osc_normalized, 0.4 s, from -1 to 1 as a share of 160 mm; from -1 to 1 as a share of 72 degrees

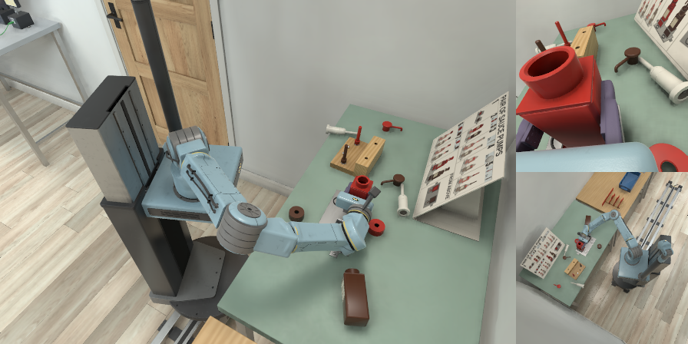R 633 -35 93, 36 93 -8, 93 -36 -1, 55. Base. Camera 434 -776 925, -14 68 -72, 99 15 -4

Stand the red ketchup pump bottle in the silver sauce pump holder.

[0.008, -0.002, -0.001, 0.007, -0.002, 0.001, -0.89, 0.000, 0.000, 0.000]
